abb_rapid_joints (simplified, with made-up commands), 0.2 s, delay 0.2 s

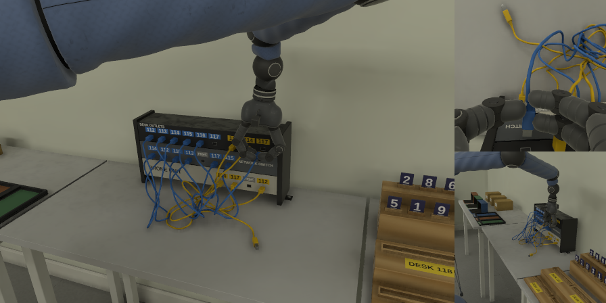R joints 109 58 -123 99 -67 12 44, 757 -451 182, 2 13 -99, 6 99 13, 4, tips 0 -16 159, 15 7 159, -15 14 160. Torso joints 718. Base. Camera -197 -680 624, 87 29 -39, 30 -95 -4
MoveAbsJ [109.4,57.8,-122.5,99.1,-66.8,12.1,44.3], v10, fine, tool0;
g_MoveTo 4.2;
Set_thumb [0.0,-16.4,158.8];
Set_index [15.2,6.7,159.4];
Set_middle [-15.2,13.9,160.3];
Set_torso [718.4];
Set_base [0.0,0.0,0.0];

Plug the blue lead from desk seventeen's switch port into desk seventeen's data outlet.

MoveAbsJ [109.4,58.0,-122.5,99.5,-66.9,12.1,44.3], v10, fine, tool0;
g_MoveTo 0.0;
Set_thumb [0.0,5.2,144.5];
Set_index [15.2,-8.5,149.2];
Set_middle [-15.2,-5.7,150.0];
Set_base [0.2,0.0,0.0];
